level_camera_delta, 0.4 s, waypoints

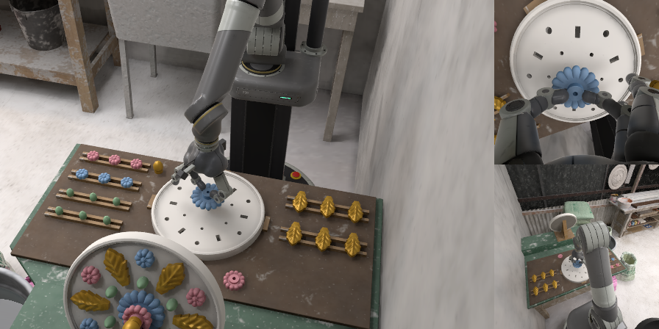R -61 1084 980, 0 100 0, -74 0 67, 21, tips 0 -25 159, 30 96 176, 0 19 161, -30 95 176. Camera 1959, 3 70 71, 100 -4 0

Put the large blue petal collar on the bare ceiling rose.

R499515500500500500485t500507497i500500500m500489495r500500500
